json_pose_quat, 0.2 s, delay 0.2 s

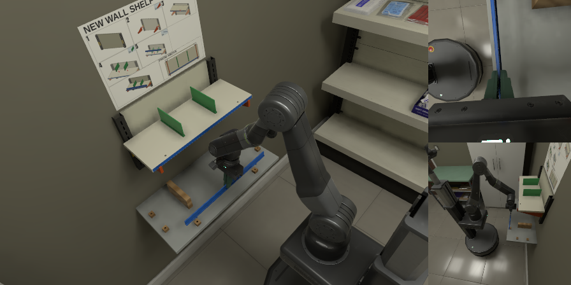R 476 80 836, -1 25 -97, 100 1 -1, 3. Base. Camera -109 535 1858, 56 -41 -72, -68 -72 -13
{"arm": {"position": [0.476, 0.080, 0.836], "rotation": [0.093, -0.699, -0.704, -0.088], "gripper": 0.003}, "base": [0.000, 0.000, 0.000]}

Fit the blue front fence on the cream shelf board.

{"arm": {"position": [0.462, 0.076, 0.894], "rotation": [0.087, -0.703, -0.701, -0.087], "gripper": 0.000}}
